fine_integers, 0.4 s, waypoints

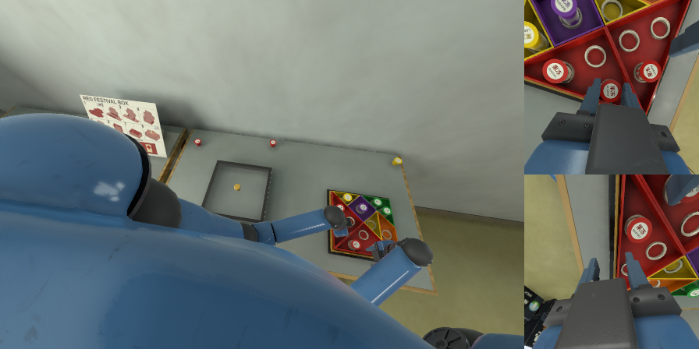R 326 -359 70, 0 0 -100, 90 44 0, 50. L 397 -228 54, 21 -45 -87, -90 -43 0, 39. Base. Camera 90 27 850, 45 20 -87, 41 -91 0
32615,-35853,6957,-16684,-26612,-32,4952,39728,-22793,5359,23634,-14893,6310,3926,0,0,0

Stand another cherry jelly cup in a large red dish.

32609,-35842,6960,-16684,-26611,-31,4952,39739,-22800,5230,23627,-14893,6322,5026,-2,8,1
